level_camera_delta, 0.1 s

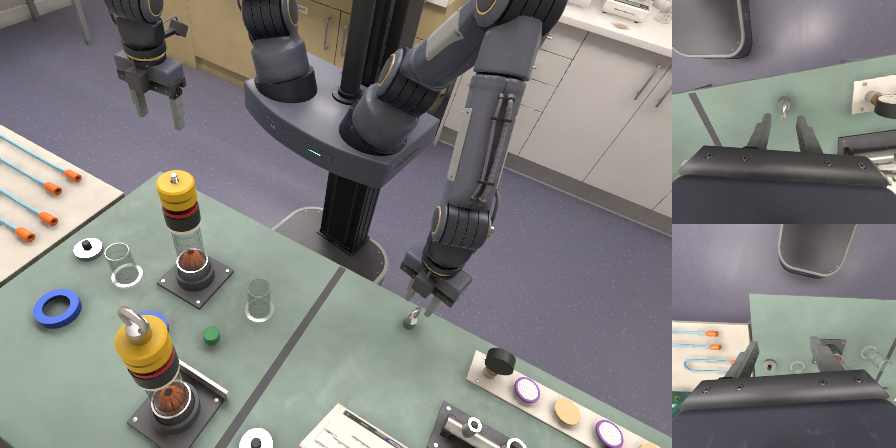R -284 520 707, 0 100 0, 93 0 -36, 74. L 244 670 417, 0 100 0, 73 0 -69, 36. Camera 762, 9 74 66, 99 -12 0

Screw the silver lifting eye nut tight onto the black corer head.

R500500500 L500504500
